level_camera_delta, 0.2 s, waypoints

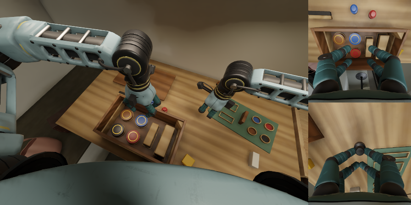R 236 480 236, 0 100 0, 68 0 73, 15, tips 18 -15 130, 19 16 131, -19 6 128, -19 -7 128. L -39 376 197, 0 100 -1, 91 -1 -41, 38, tips 19 27 131, 19 -27 131, -19 -27 131, -19 27 131. Base. Camera 1352, 0 87 50, 100 0 0

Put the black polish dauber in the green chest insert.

R547488479500504500486t500507498i500487496m500496498r500504498 L500500500500500500501t500500500i500500500m500500500r500499500 B500500500
